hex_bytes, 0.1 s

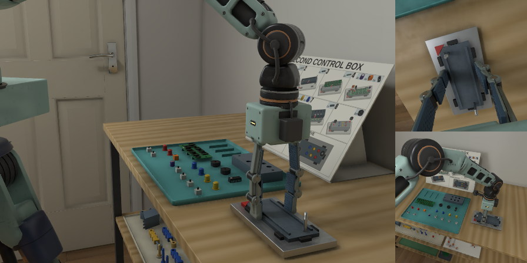R 137 302 684, 0 100 0, 94 0 35, 57. Base. Camera 338, 0 24 97, 100 0 0

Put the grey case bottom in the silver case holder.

8008007F2800800800820800800800
